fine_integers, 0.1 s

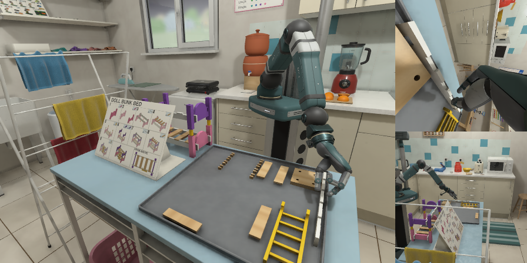R 338 600 64, 68 21 -70, -40 91 -12, 7, tips 16 31 125, 16 62 126, 6 43 74. Base. Camera 850 930 462, -32 -87 -37, -93 36 -4
33808,60005,6405,-5432,22839,692,656,1558,3121,12474,1555,6218,12559,644,4336,7432,0,0,0

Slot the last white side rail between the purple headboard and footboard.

33896,60116,4417,-5426,22842,678,697,1570,3090,12482,1545,6258,12566,629,4310,7393,0,2,-1
